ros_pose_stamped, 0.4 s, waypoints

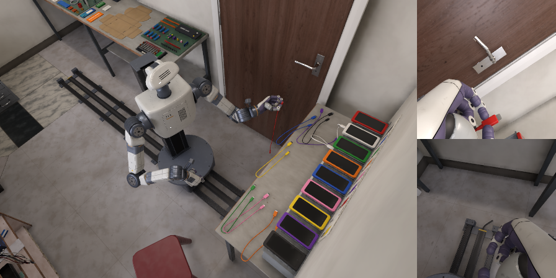R 365 -64 652, -51 44 -74, 86 21 -46, 11, tips 17 29 107, 17 66 108, 6 43 74, -10 40 66, -22 39 60. L 470 484 969, 82 57 7, 57 -82 0, 2, tips 18 -34 106, 19 -57 108, 6 -44 65, -10 -43 58, -22 -41 52. Base. Camera 1051 -301 2104, -49 25 -84, 59 80 -10
right_pose: {position: {x: 0.3652, y: -0.0642, z: 0.6524}, orientation: {x: -0.630, y: -0.689, z: 0.008, w: 0.360}}
right_gripper: {position: 0.0109}
right_thumb: {thumb_x: 0.0174, thumb_y: 0.0286, thumb_z: 0.1065}
right_index: {index_x: 0.0174, index_y: 0.0655, index_z: 0.1081}
right_middle: {middle_x: 0.0064, middle_y: 0.0434, middle_z: 0.0742}
right_ring: {ring_x: -0.0099, ring_y: 0.0401, ring_z: 0.0662}
right_little: {little_x: -0.0215, little_y: 0.0394, little_z: 0.0597}
left_pose: {position: {x: 0.4698, y: 0.4840, z: 0.9686}, orientation: {x: -0.651, y: -0.204, z: -0.699, w: 0.217}}
left_gripper: {position: 0.0017}
left_thumb: {thumb_x: 0.0178, thumb_y: -0.0338, thumb_z: 0.1064}
left_index: {index_x: 0.0187, index_y: -0.0568, index_z: 0.1084}
left_middle: {middle_x: 0.0062, middle_y: -0.0443, middle_z: 0.0648}
left_ring: {ring_x: -0.0100, ring_y: -0.0427, ring_z: 0.0577}
left_little: {little_x: -0.0219, little_y: -0.0407, little_z: 0.0523}
base: {forward: 0.0000, left: 0.0000, turn_left: 0.000}

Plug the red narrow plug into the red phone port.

right_pose: {position: {x: 0.3652, y: -0.0642, z: 0.6594}, orientation: {x: -0.629, y: -0.689, z: 0.009, w: 0.360}}
right_gripper: {position: 0.0112}
right_thumb: {thumb_x: 0.0173, thumb_y: 0.0286, thumb_z: 0.1065}
right_index: {index_x: 0.0178, index_y: 0.0658, index_z: 0.1082}
right_middle: {middle_x: 0.0064, middle_y: 0.0435, middle_z: 0.0746}
right_little: {little_x: -0.0214, little_y: 0.0394, little_z: 0.0598}
left_pose: {position: {x: 0.4697, y: 0.4839, z: 0.9761}, orientation: {x: -0.651, y: -0.204, z: -0.698, w: 0.217}}
left_gripper: {position: 0.0001}
left_thumb: {thumb_x: 0.0181, thumb_y: -0.0369, thumb_z: 0.1053}
left_index: {index_x: 0.0194, index_y: -0.0528, index_z: 0.1063}
left_middle: {middle_x: 0.0062, middle_y: -0.0443, middle_z: 0.0649}
left_ring: {ring_x: -0.0100, ring_y: -0.0428, ring_z: 0.0577}
left_little: {little_x: -0.0216, little_y: -0.0406, little_z: 0.0524}
base: {forward: 0.0002, left: 0.0000, turn_left: 0.000}
